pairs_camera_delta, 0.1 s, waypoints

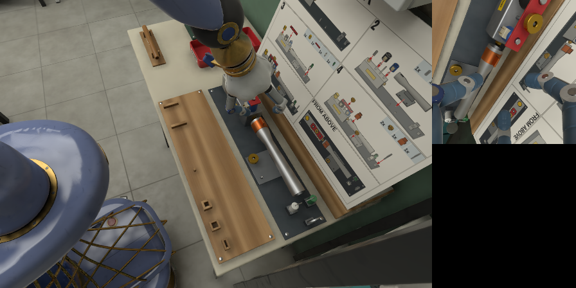R 99 -92 565, 39 31 87, 84 -51 -20, 58, tips 0 -37 146, 32 19 147, -32 19 147. Base. Camera 593, 2 -50 -87

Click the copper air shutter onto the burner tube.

position x=-26 y=-1 z=-36 rotation rx=+5.6 ry=+13.2 rz=-7.4 grip=+1 thumb thumb_x=+0 thumb_y=+0 thumb_z=+0 index index_x=+1 index_y=+0 index_z=+0 middle middle_x=+0 middle_y=+0 middle_z=+0 | base forward=+0 left=+0 turn_left=+0.0
